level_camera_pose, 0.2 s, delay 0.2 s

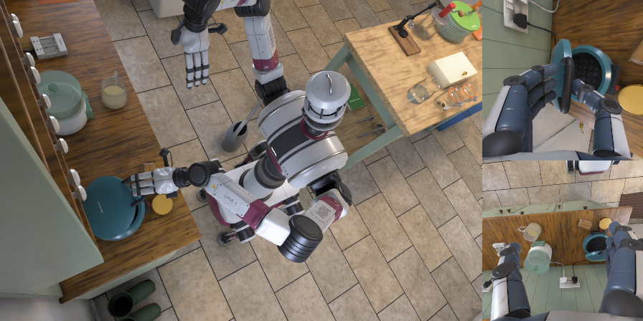R 76 790 634, 0 100 0, 47 0 -89, 126, tips 0 -75 145, 23 74 147, 0 74 147, -23 74 147. L -16 1040 327, -75 66 -2, 62 71 34, 20, tips 0 22 146, 23 -16 147, 0 -16 147, -23 -16 147. Camera 1261, 27 88 38, 96 -29 0
R519697409500600500547500411126t500500500i500500500m500500500r500500500 L496760332425566498562571534020t500500500i500500500m500500500r500500500

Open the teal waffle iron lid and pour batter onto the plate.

L482744324416554493551582528005t500494498
